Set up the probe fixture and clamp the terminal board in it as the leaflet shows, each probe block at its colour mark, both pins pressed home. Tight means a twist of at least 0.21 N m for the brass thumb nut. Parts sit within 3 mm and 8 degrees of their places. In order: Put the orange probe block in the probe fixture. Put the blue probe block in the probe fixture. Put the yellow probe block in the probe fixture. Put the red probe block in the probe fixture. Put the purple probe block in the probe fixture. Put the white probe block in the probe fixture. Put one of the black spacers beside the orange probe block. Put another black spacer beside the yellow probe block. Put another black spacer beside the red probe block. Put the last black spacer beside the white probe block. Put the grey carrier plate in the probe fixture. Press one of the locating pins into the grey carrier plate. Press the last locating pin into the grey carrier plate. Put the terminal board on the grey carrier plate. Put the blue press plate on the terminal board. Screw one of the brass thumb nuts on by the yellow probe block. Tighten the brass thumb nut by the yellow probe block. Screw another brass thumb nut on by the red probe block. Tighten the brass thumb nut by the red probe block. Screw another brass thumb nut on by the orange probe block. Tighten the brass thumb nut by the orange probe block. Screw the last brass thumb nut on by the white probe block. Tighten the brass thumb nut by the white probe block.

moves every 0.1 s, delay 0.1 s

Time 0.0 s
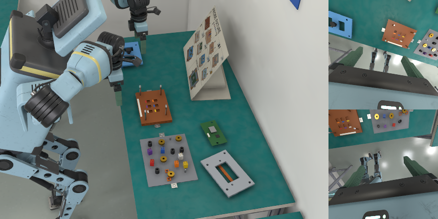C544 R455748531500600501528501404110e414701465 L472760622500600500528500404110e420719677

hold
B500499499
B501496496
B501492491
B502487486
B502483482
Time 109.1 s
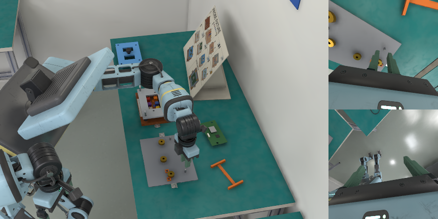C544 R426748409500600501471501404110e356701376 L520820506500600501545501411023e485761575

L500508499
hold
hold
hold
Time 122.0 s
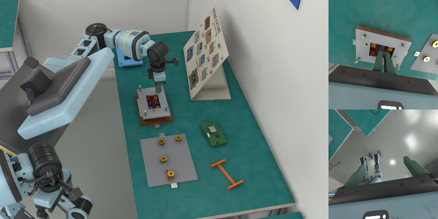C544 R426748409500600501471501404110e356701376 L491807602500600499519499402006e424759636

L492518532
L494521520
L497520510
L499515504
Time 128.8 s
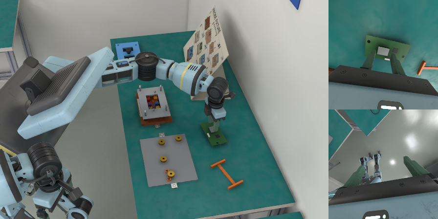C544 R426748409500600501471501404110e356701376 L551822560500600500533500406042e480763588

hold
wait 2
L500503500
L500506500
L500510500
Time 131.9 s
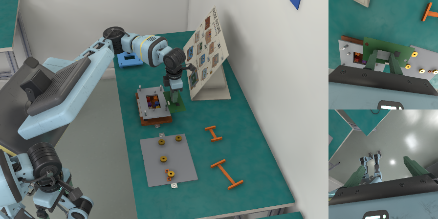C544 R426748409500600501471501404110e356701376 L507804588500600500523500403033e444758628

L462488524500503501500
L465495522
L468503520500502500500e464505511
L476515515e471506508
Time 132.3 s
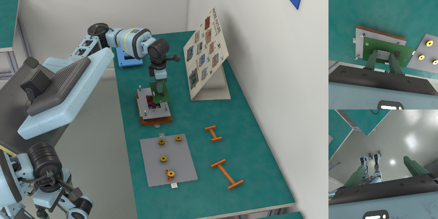C544 R426748409500600501471501404110e356701376 L491801598500600500520500402033e427758635

L485524510500501501500e480503505
L494527505e490501503
L498526501
L500519500
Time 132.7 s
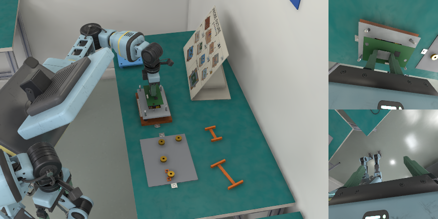C544 R426748409500600501471501404110e356701376 L486811601499600500519500402033e418760637

L500511500
L500505500
hold
hold
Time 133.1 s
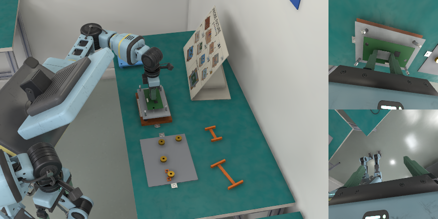C544 R426748409500600501471501404110e356701376 L486815601499600500519501402033e418760637

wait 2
L500501500
L500503500500500499500
L500505500
L499505500
L500506500
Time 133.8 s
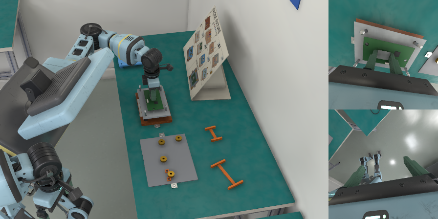C544 R426748409500600501471501404110e356701376 L486817601500600501519501402033e417760638

L500507500
L500506500
L500505500
L500503500
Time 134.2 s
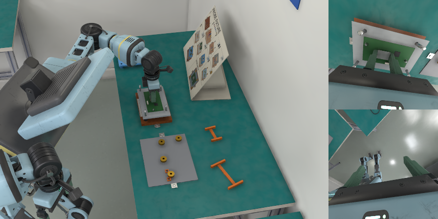C544 R426748409500600501471501404110e356701376 L486819601500600501519500402033e417760638

hold
L500501500500500500500
hold
L500501500500500500510
L500501500500500500508
hold
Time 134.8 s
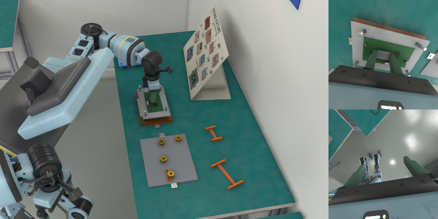C544 R426748409500600501471501404110e356701376 L485820601500600500519500402041e417760637

hold
L500499500
L500494501
L499487503
L496480510
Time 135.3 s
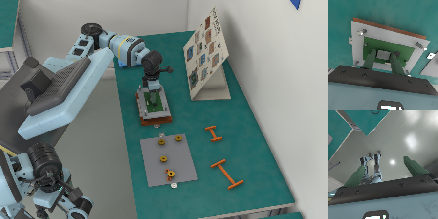C544 R426748409500600501471501404110e356701376 L486819602500600500519500402041e417760638

L493477520
L488481535e476504503
L484489545500500500500e470505502
L483495550e469503501
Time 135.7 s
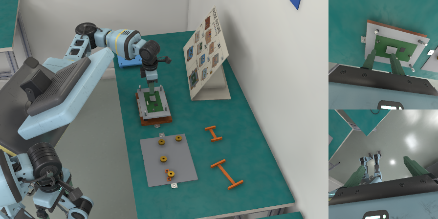C544 R426748409500600501471501404110e356701376 L482810610500600500519500402041e410760638

L482498552e472502500
L482498552e474502499
L482498551e479502499
L482498551
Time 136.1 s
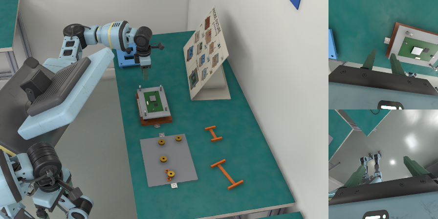C544 R426748409501600501471501404110e356701376 L474809632500600499519499402041e398761638

L483498552
L482499552
L482498551e494500499
L482499551e499501500
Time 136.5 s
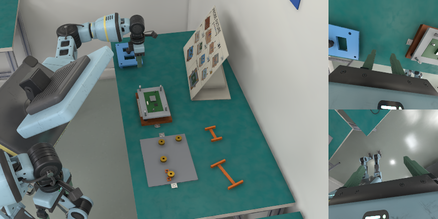C544 R426748409500600501471501404110e356700375 L466808655500600499519499402041e391761638

L482499551e501499500
L483500552e506496501
L483503551e512498502
L485506547e514499501
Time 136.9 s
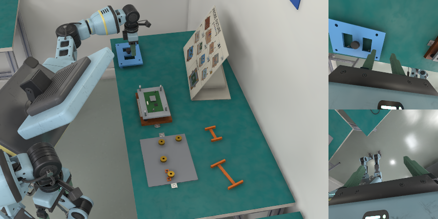C544 R426748409500600501471501404110e356701376 L458808677500600499519499402041e392761638

L486509542e516501501
L490513532
L494516522
L498515512
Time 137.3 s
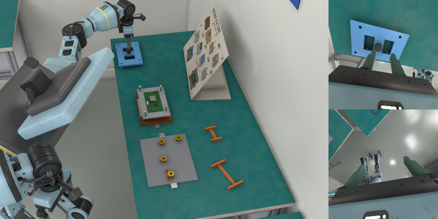C544 R426748409501600501471501404110e356701376 L451812694500600498519498402041e398761639

L500511504
L500506500
hold
hold
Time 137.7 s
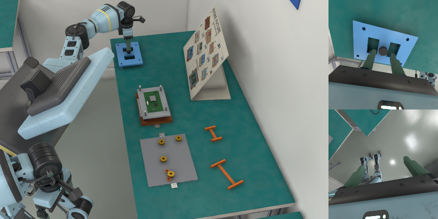C544 R426748409500600501471501404110e356701376 L451817697500600499519499402041e401762639

hold
hold
L500504500
L500508500
L500513501
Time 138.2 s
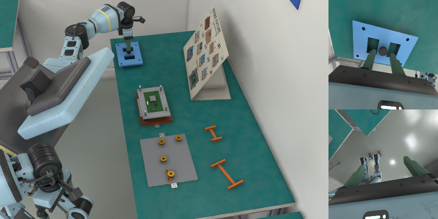C544 R426748409500600501471501404110e356701376 L451817697500600499519499402041e400762639

L500516500
L500513500
L500508500
hold
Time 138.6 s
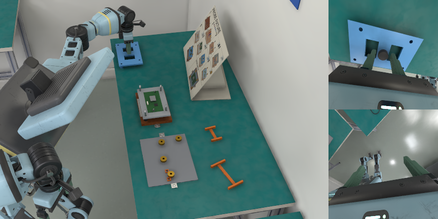C544 R426748409500600501471501404110e356701376 L450823697500600499519499402041e401764639

hold
L500500500500500501460
hold
hold
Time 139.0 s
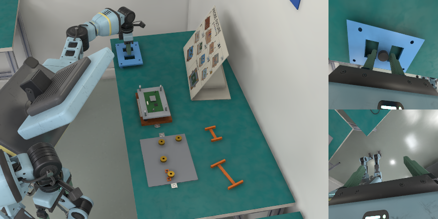C544 R426748409500600501471501404110e356701376 L450824697500600499519499402031e401764639

hold
hold
L501495498
L502488495
L505480486
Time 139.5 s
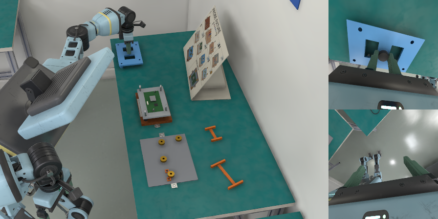C544 R426748409500600501471501404110e356701376 L451823697499600499519500402027e401764639

L508475476
L511476466
L513480460
L515483456e486500498
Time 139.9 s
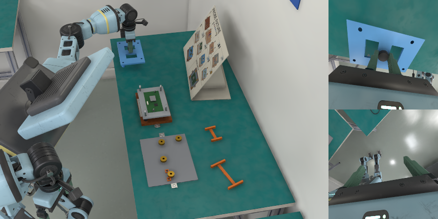C544 R426748409500600500471501404110e356701376 L455813685499600500519500402027e395761638

L516485455e490503498
L516488455
L516489454
L516489453
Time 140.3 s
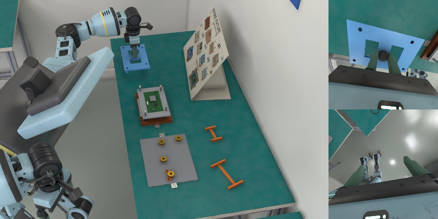C544 R426748409500600500471501404110e356701376 L462807666499600500519500402027e391761638

L516490453
L516490453e508502501
L516490454e511503501
L517489454e515502502
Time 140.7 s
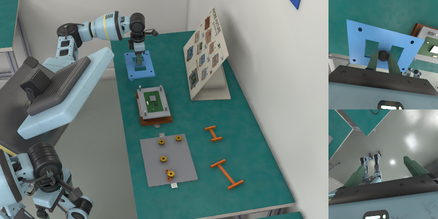C544 R426748409500600501471501404110e356701376 L469803646499600500519500402027e393761638

L516489454
L517490454500500499500
L515493454
L516491454
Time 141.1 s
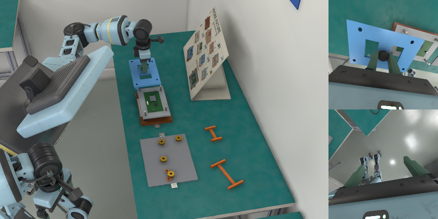C544 R426748409500600500471500404110e356700375 L476799627500600501519501402027e400760639

L516493454e531499498
L515497456e532501497
L514500458
L512506466
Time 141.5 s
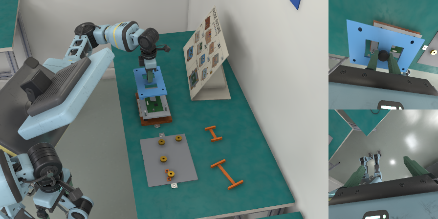C544 R426748409500600501471501404110e356701376 L483797607500600501519501402027e413759638

L508513476
L503513488
L501510496
L500505500
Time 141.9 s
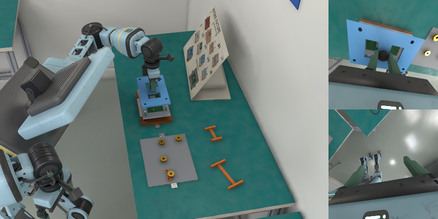C544 R426748409500600501471501404110e356701376 L486802598500600500519500402027e420759637

hold
hold
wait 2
L500501500
L500504500
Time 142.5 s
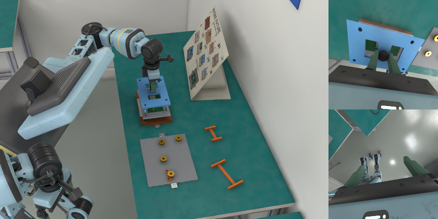C544 R426748409500600501471501404110e356701376 L486803599500600500519500402027e420759637

L500505500500500501500
L500505500
L500506500
L499507500
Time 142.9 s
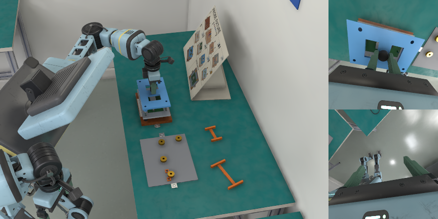C544 R426748409500600501471501404110e356701376 L486805599499600500519500402027e420759637

L499508500
L500508500
hold
hold
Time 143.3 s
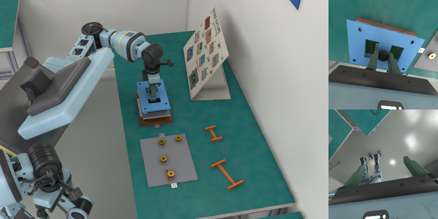C544 R426748409500600501471501404110e356701376 L486809599499600500519501402027e420759637

hold
L500504500
L500510500
L500511500
L500508499
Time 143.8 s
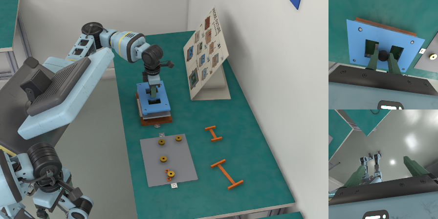C544 R426748409500600501471501404110e356701376 L486811599499600500519501402027e419759637

L500504500
hold
hold
L499501500500500500510
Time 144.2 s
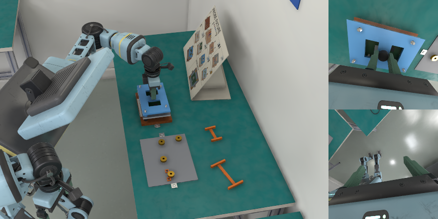C544 R426748409500600501471501404110e356701376 L486813599499600500519500402027e419758637

L499501500500500500509
L500501500
hold
L500499500
L500494500
